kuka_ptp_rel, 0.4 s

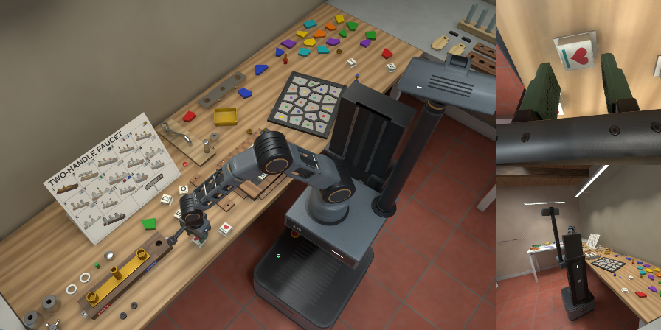R joints 41 38 98 0 44 -44, 423 -314 51, 0 0 -100, 6 -100 0, 45. Torso joints 516. Base. Camera 832 238 1419, -45 -35 -82, -60 80 -1

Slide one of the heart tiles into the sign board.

PTP_REL {A1 -0.05, A2 3.03, A3 -0.27, A4 0.04, A5 -2.69, A6 -0.26}
GRIP(38.1)
